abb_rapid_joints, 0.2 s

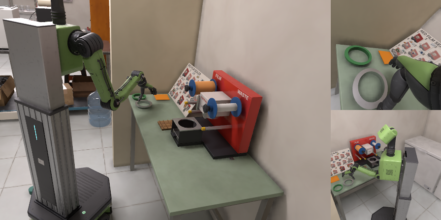R joints 11 7 102 -74 7, 550 -210 73, 4 -4 -100, 99 -12 4, 96, tips 15 -30 112, 21 123 113, 4 123 115, -13 124 110. Torso joints 703. Base. Camera -813 -1035 775, 81 39 -44, 47 -88 8
MoveAbsJ [11.3,6.5,101.7,-74.2,7.1], vmax, fine, tool0;
g_MoveTo 96.0;
Set_thumb [15.4,-29.8,112.5];
Set_index [21.0,122.8,112.9];
Set_middle [3.9,123.3,114.5];
Set_ring [-12.6,123.7,110.1];
Set_torso [702.6];
Set_base [0.0,0.0,0.0];

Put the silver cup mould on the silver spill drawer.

MoveAbsJ [10.8,4.7,98.4,-70.6,6.0], vmax, fine, tool0;
Set_thumb [15.3,-29.7,113.1];
Set_index [20.9,122.9,112.9];
Set_middle [3.9,123.7,114.4];
Set_ring [-12.6,123.7,110.2];
